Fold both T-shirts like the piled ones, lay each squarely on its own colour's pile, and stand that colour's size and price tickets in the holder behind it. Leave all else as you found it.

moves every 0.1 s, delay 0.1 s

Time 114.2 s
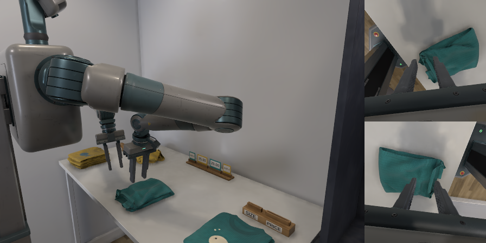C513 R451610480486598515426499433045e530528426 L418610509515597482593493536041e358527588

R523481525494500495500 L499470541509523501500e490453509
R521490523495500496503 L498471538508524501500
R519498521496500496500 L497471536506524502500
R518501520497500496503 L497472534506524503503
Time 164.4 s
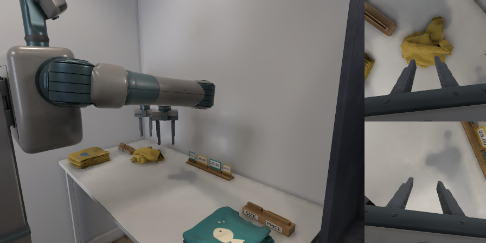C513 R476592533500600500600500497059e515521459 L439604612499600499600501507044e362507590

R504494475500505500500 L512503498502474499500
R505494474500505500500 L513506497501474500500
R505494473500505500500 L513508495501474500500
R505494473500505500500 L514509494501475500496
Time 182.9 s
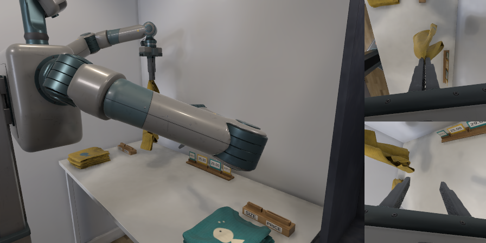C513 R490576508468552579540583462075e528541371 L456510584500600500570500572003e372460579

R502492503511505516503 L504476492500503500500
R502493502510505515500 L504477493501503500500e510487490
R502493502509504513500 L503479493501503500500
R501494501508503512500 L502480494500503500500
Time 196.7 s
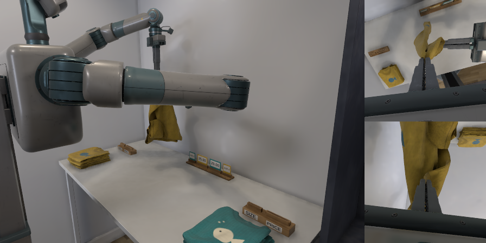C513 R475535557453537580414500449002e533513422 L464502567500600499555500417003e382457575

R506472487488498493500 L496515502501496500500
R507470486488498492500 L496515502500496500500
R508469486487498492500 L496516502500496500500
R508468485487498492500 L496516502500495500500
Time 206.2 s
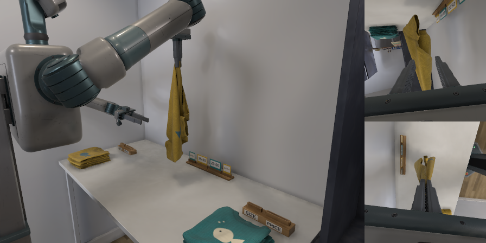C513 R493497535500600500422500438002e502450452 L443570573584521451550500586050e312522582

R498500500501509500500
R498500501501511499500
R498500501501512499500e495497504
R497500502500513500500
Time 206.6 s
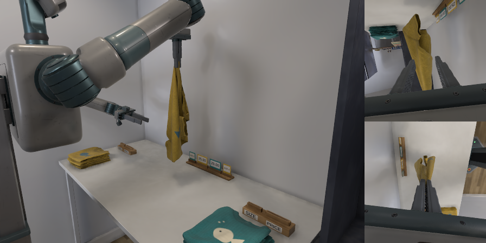C513 R493497536500600500415500447002e502449453 L443570573584521451550500586050e312522582

R496499502500514500500
R496499502500515500500
R497500502500516500500
R497500502500517500500
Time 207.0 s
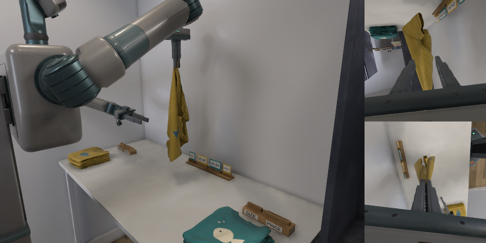C513 R491497537500600500408500461002e500448454 L443570573584521451550500586050e312522582

R497500503501518500500
R496500503501519500500
R496500504501520500500
R496500504500520500500
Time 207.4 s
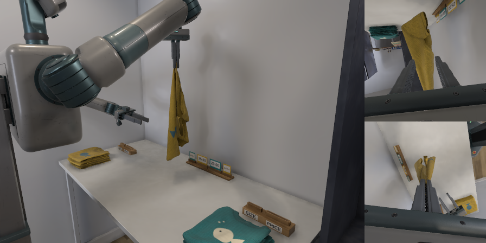C513 R490498538500600500402500480002e499448455 L443570573584521451551500586050e312522582

R496500504500521500500
R495500504500521500500
R495500504500522499500
R495500504500523499500
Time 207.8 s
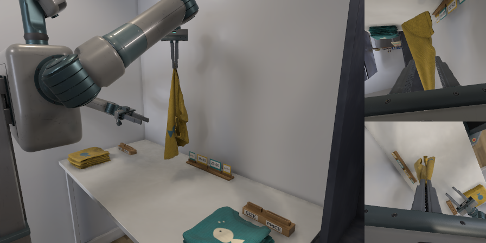C513 R489498540500600500400500503002e496447456 L443570573584521451551500586050e312522582

R495500504500523500500
R496500504501523500500
R496500504501523500500
R497500503501523500500e491497508
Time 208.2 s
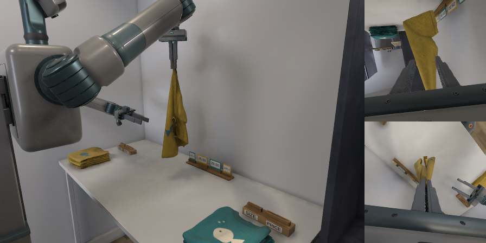C513 R488498542500600500404500528002e494446458 L443570573584521451551500586050e312522582

R496500503500523500500
R496500503500523500500
R497500502500523500500
R497500502500523500500
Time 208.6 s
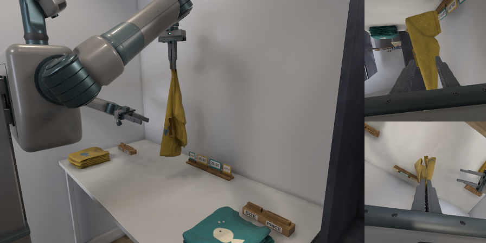C513 R486499544500600500414500551002e492445459 L443570573584521451551500586050e312522582

R498500502500523500500
R497500502500522499500
R497500502500521499500
R497500502501521500500
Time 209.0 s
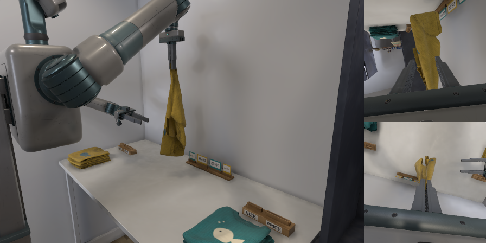C513 R486499545500600499429501570002e490444461 L444570573584521451550500586050e312522582

R497500502501521500500
R498500502501520500500
R497500501500519500500
R497500501500518500500
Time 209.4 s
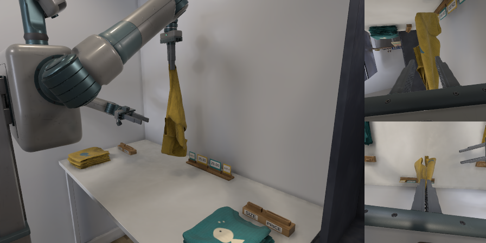C513 R485499547500600500448500585002e488444461 L443570573584521451550500586050e312522582

R497500501500518500500
R498499501500517500500
R498499501500516500500
R498499501500515500500
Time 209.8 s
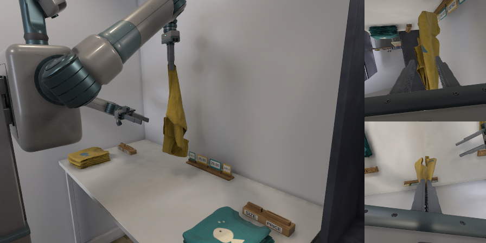C513 R484499548500600500462500593002e487443462 L443570573584521451551500586050e312522582

R498500500500513500500
R498500500500512500500
R498500500500511500500
R499499500500510500500
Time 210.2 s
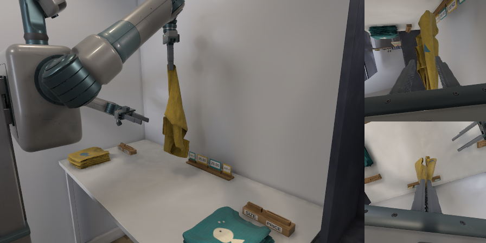C513 R484500548500600499476501597002e485443463 L443570573584521451551500586050e312522582

R499499500500509500500
R499499499501508499500
R499499499501507499500
R499499498500505500500
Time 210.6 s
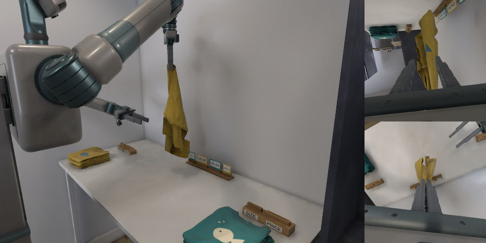C513 R483500549500600500485500599002e485443463 L443570573584521451551500586050e312522582

R499499498500504500500
hold
hold
hold
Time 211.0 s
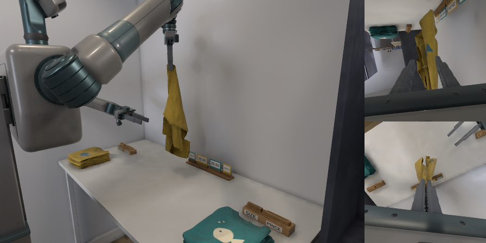C513 R483500549500600499488501599002e484443464 L443570573584521451551500586050e312522582

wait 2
L504495494501501501500
L508490490502502502500
L514484485503504503500
L517480481504505505497
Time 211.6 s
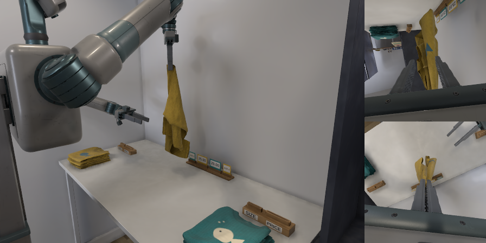C513 R483500549500600499488501599002e484443464 L445569572583523450552500586050e314520583

L521477478505506506500
L523475475505506506500
L524473474506507507500
L525472473506507507500e533476510
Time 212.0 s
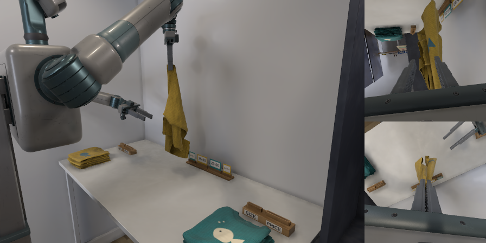C513 R483500549500600499488501599002e484443464 L452562566579530446557500582047e320516586

L525471474506507507500e537471510
Re496501504 L524472474506507507500e537471508
L523473476506507506500
L521475477505506506500
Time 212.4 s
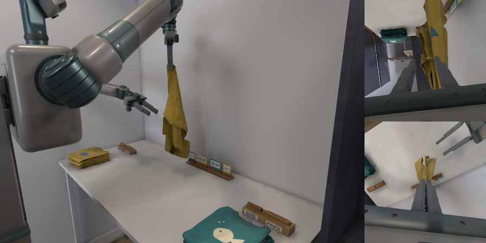C513 R483500549500600499488501599002e484442464 L460554558572539442563500578047e330507589

L518478480504505505500
L515482483504504505500
L510487488503503503500
hold
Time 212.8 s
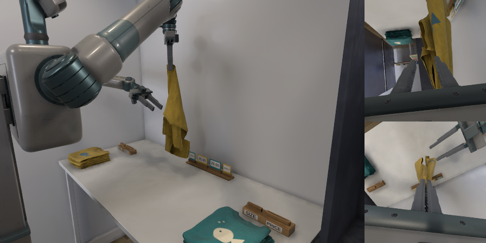C513 R483500549500600499488501599002e484442464 L466547552565546440568500574047e338500590

hold
hold
hold
L502501496
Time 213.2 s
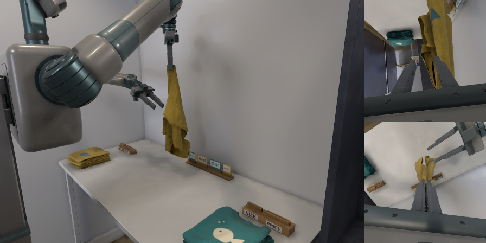C513 R483500549500600499488501599002e483442464 L467546552565547440568500573047e339499590

L505503493
L509506489
L511508487
R500499498 L514510484
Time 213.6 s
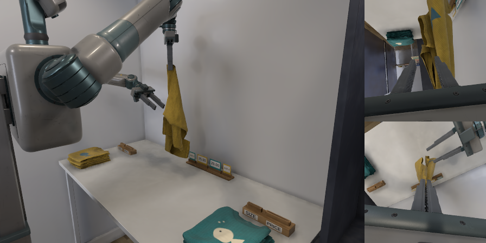C513 R483500549500600499488501599002e484442464 L469548550565547440568500573047e342500591

L515512483
L516512481
L517513481e523505500
L516512482e522505500
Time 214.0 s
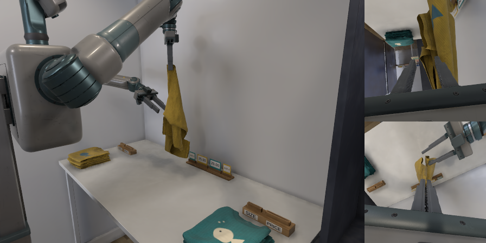C513 R483500549500600499488501599002e483442464 L474552546565547440568500573047e348502591

Re499504504 L515511483e522504499
L512509486e519505499
L509507489e515504499
L506503493
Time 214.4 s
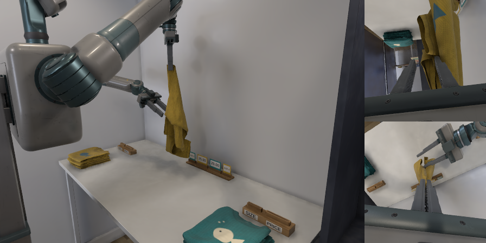C513 R483500549500600499488501599002e484442464 L478555541565547440568500573047e353502591

hold
hold
hold
hold
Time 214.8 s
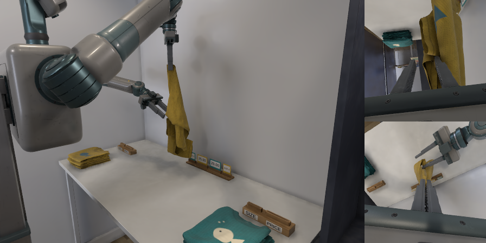C513 R483500549500600499488501599002e483442464 L479556540565547440568500573047e354502591

hold
hold
hold
hold
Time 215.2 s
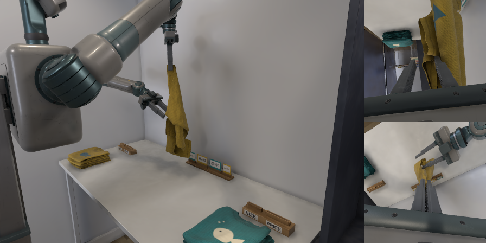C513 R483500549500600499488501599002e483442464 L480556540565547440568500573047e354502591

hold
hold
hold
hold
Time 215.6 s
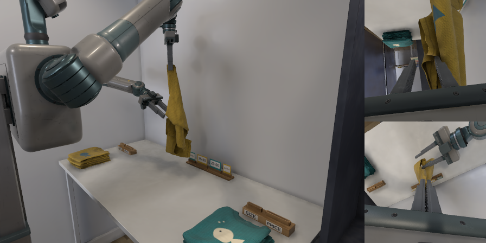C513 R483500549500600499488501599002e483442464 L480556540565547440568500573047e354502591

hold
hold
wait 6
L500499497500501500486
L501499495500501500478
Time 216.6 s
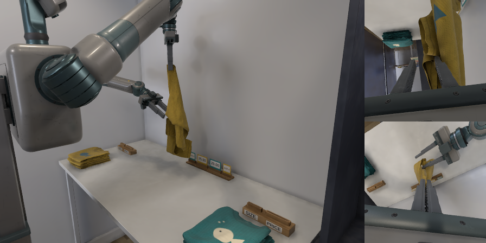C513 R483500549500600499488501599002e483442464 L480556540565547440568500573047e354502591

L501499494
L501499494500500500474
L501500494
L502500495500500500495
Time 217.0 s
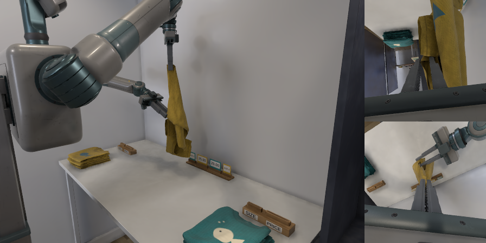C513 R483500549500600499488501599002e483442464 L480556539564547439569500573017e355502591

L502500495
L503500495
hold
hold
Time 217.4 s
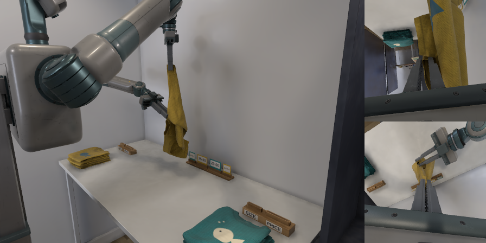C513 R483500549500600499488501599002e483442464 L481556538564547439569500573017e356503591

hold
hold
hold
hold
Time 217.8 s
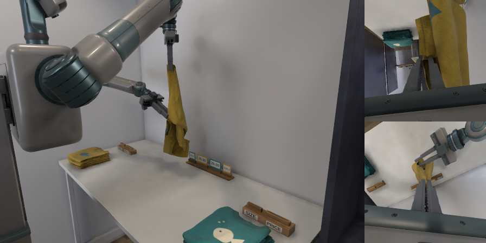C513 R483500549500600499488501599002e483442464 L481557538564547439569500573017e356503591

L500499498501500500492
L500499498501500500492
L500498498500500500495
L499498498500500500500
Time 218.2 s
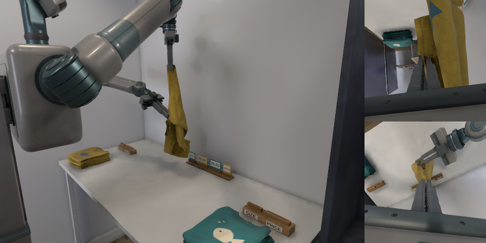C513 R483500549500600499488501599002e483442464 L481557538564547439569500573002e356502591

hold
hold
hold
L500499498
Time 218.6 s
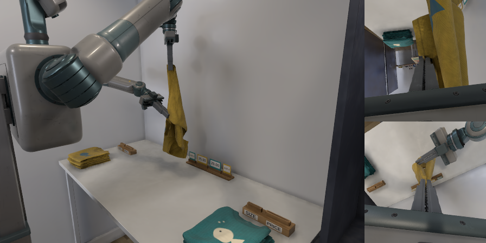C513 R483500549500600499488501599002e483442464 L481556538564547439569500573002e356502591

hold
hold
hold
hold
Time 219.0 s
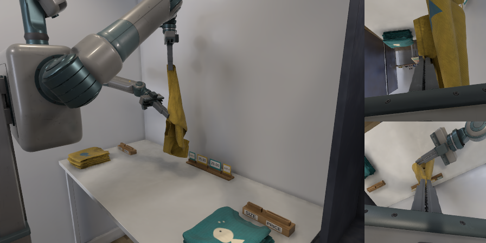C513 R483500549500600499488501599002e483442464 L481556538564547439569500573002e356502591

hold
hold
hold
hold
hold
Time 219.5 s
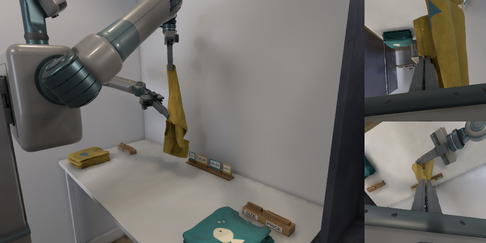C513 R483500549500600499488501599002e483442464 L481556538564547439569500573002e356502591

hold
hold
hold
hold
R502499496500497500500 L499497500501500501500
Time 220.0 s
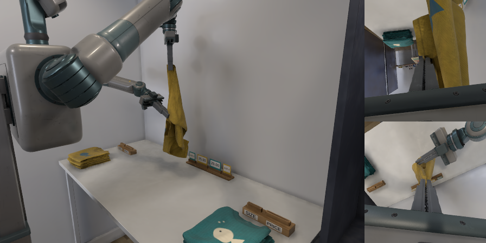C513 R483500549500600499488501599002e483442464 L481556538564547439569500573002e356502591

R504500493500494500500 L498496501502500501500
R506501491500491500500 L497494503502500502500
R507501490500489500500 L497493503503500503500
R507501489500487500500 L496492504503500503500
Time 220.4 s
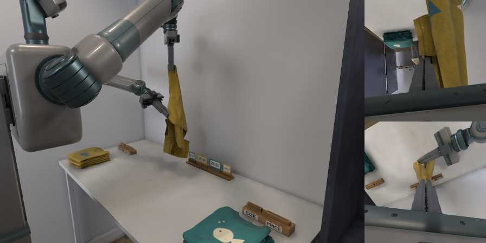C513 R485500547500600499478501598002e486442462 L480555539563549440569500573002e356500591

R508502489500486500500 L496491505504500503500
R509502488500485500500 L495491505504500503500
R510502487500484501500 L495490505504501504500
R510502486500483501500 L495490506504501504500
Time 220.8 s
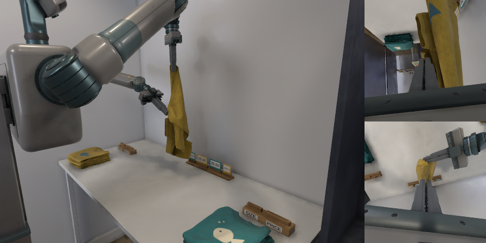C513 R488501545500600499465501594002e489442459 L479553541562553442569500573002e356495590

R511502486501482501500 L495489506504501504500
R511503485501481500500 L495489507505500504500
R512503485500480500500 L495488507505500505500
R512503484500479500500 L494487508505500505500
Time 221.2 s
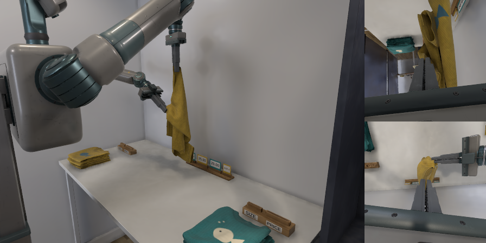C513 R492502541500600500447500585002e494443455 L477550543559559444569500572002e355489590

R513503484500478500500 L494487508505500505500
R513503484500478500500 L494488509505500505500
R514503483500478500500 L494487508505500505500
R515504482500477500500 L495486508506501506500
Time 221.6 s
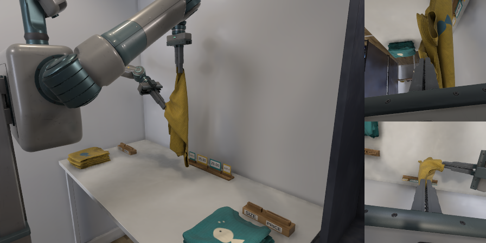C513 R496504537500600500428500570002e499445451 L475546547555564447569500572002e355483589

R516505481500476500500 L497484508508501507500e512472492
R517506481500476500500 L499483508509501508500e516468490
R518507480500476500500 L500482507510501509500
R518507480500476500500 L501482507510501509500
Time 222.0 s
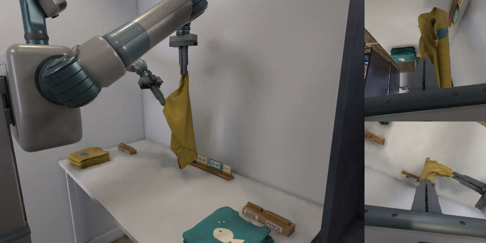C513 R501506532500600500413500549002e505447446 L475541549549573452570500572002e358474586

R518507480500476500500 L500481508510501509500
R517507480500476500500 L500481508510501509500
R517507480500476500500 L500481508510501509500
R517507480500476500500e514510486 L501481508510501509500
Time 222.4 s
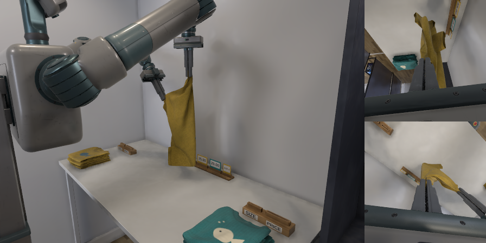C513 R507508526500600500403500525002e510450441 L475536552541582459571500571002e363464582

R518507480500476501500e513510486 L501481508510501509500
R518507481500476501500 L500482508509501509500
R517507481500476500500 L500482508509501508500
R515507483500477500500 L501483507510501508500
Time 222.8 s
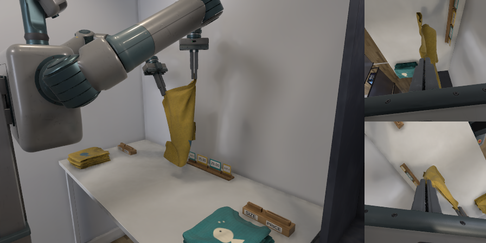C513 R513511521500600500400499499002e515453436 L475530555532589467572500570002e369457578

R513506486500478500500 L502484507511501509500
R511506488500479500500 L502486506511501509500
R509506489500479500500 L503487506511501509500
R508507490500480500500 L503488505511501509500
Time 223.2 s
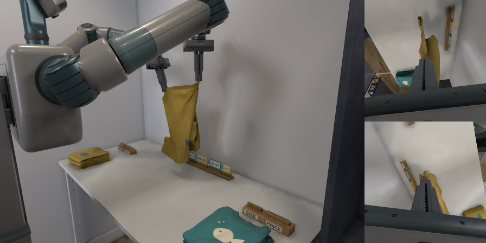C513 R517513517500600500403500475002e518456432 L476526558522595477572500569002e376450573

R507506490500480500500 L503488505511501509500e528483479
R507506491500481500500 L502488505510501509500e527485479
R506505491500482500500 L502489505510501508500e526487480
R506505492500484500500 L502489505509501507500e524490481
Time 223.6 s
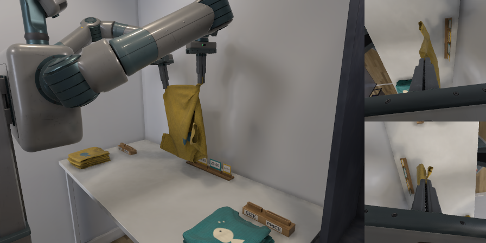C513 R520515515499600500411499455002e521458430 L477523560512598487573500568002e383445567

R506504493500485499500 L502489505509501507500
R505504493500485499500 L501490504508501507500
R505504494500486499500 L501491504507501506500e521499489
R504503494500487500500 L500492503507501506500e518503493
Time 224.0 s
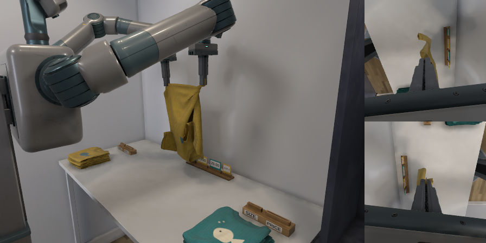C513 R522517513500600500419500441002e522460428 L478520561505600495574500567002e389442562

R504503494499489500500 L501492503506501505500e516505495
hold
hold
R500500498500498500500 L498498501
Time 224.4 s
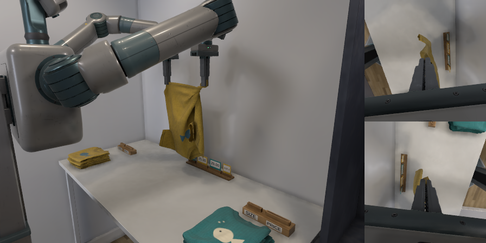C513 R523518512500600499425499434002e523461428 L479518562500600500575500567002e393442561

hold
hold
hold
hold
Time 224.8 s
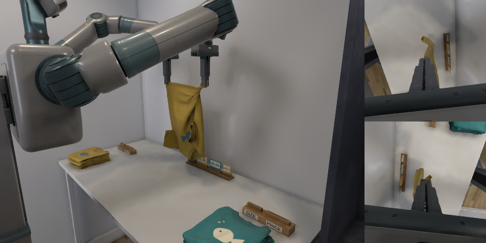C513 R523518512500600500426499433002e523462427 L478518562500600500575500567002e393442561

hold
hold
hold
hold
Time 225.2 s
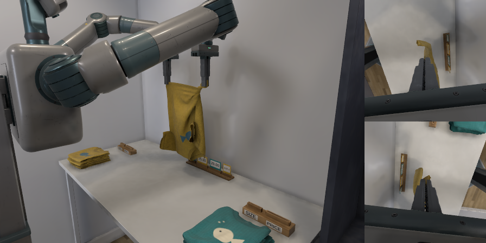C513 R523518512500600500426499433002e523462427 L478518562500600500575500567002e393442561

hold
hold
hold
hold
